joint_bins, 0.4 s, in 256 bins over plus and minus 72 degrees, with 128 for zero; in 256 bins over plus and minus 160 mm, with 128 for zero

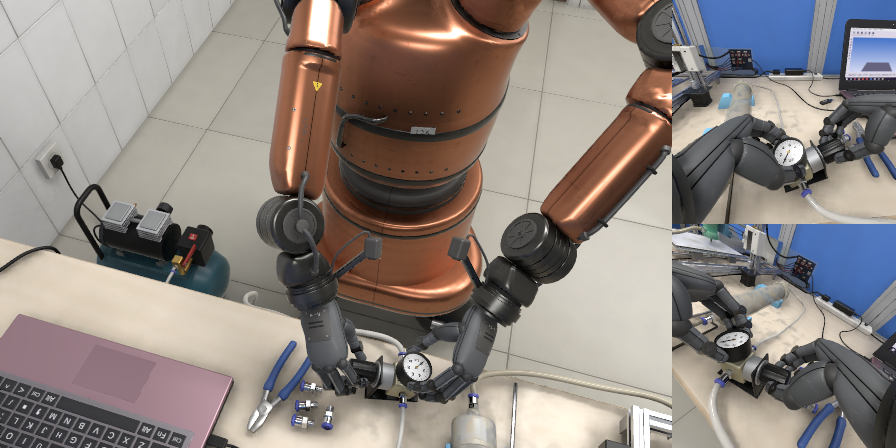R joints -19 87 -30 49 -107 -28 135, 672 65 49, -12 43 -90, 98 21 -3, 20, tips 15 26 103, 19 59 106, 4 59 105, -10 54 102. L joints 37 74 36 80 -21 -6 11, 658 137 63, 20 -72 -66, -95 -30 3, 35, tips 13 -18 104, 17 -65 105, 3 -65 105, -10 -60 102. Torso joints 118. Camera 996 131 766, -60 -18 -78, -29 96 0

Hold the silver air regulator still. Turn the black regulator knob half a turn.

150 120 173 146 172 146 28 17 128 128 128 128 127 127 128 128 128 128 128 128 128 129 128 128 128 128 128 63 128 128 128 128 128 128 128 128 128 128 128 128 130
